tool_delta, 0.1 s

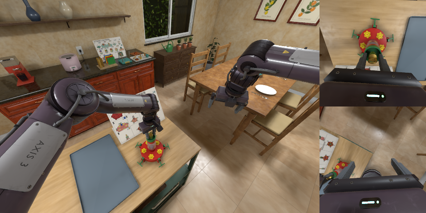R 304 391 430, 10 96 28, 95 0 -33, 110. L -55 610 429, 0 100 0, -83 0 -56, 35. Base. Camera 804, 0 66 75, 100 0 0

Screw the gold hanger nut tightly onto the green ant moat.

R500500500 L500499500500500491500
